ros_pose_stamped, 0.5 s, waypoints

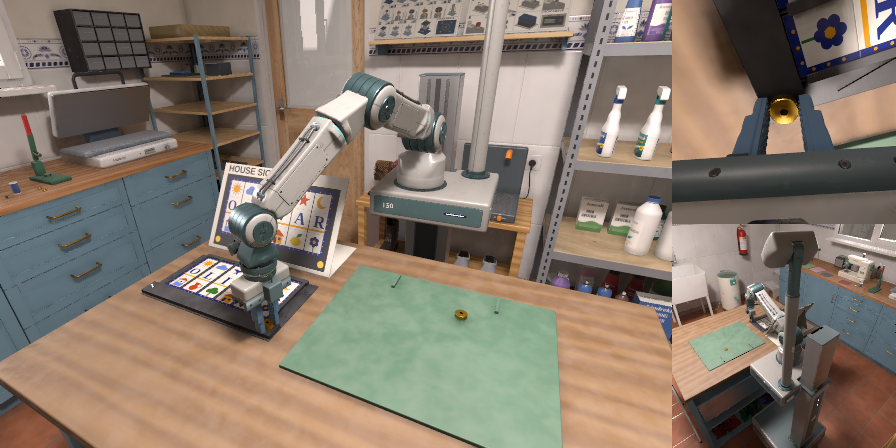R 697 -147 28, 0 0 -100, -97 25 0, 26. Base. Camera 1161 257 531, -80 -41 -43, -44 90 -3
pose: {position: {x: 0.6975, y: -0.1475, z: 0.0276}, orientation: {x: -0.611, y: 0.792, z: 0.001, w: 0.000}}
gripper: {position: 0.0258}
base: {forward: 0.0000, left: 0.0000, turn_left: 0.000}

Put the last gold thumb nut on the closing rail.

pose: {position: {x: 0.6976, y: -0.1475, z: 0.0353}, orientation: {x: -0.608, y: 0.794, z: 0.000, w: 0.000}}
gripper: {position: 0.0443}
